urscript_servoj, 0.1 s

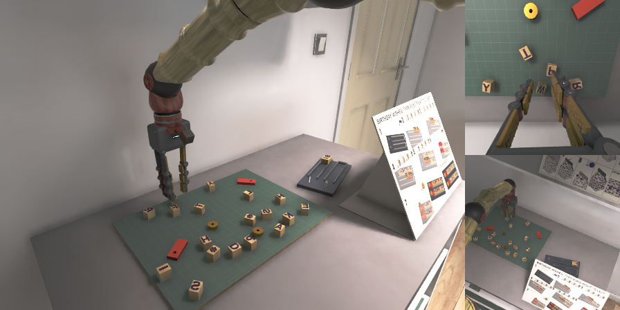R joints 3 57 15 49 -1 59 4, 827 -45 73, 0 -1 -100, 13 99 -1, 34. Torso joints 244. Base. Camera 307 345 445, 59 -70 -40, -77 -64 -1
servoj([0.0541, 0.9951, 0.2553, 0.8479, -0.0107, 1.0378, 0.0767])
rq_move(190)
set_torso([0.244])
set_base([0.000, 0.000, 0.0000])

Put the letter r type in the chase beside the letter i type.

servoj([-0.0048, 1.0546, 0.2201, 0.7807, -0.0079, 1.0727, 0.0045])
set_base([0.000, 0.000, 0.0002])
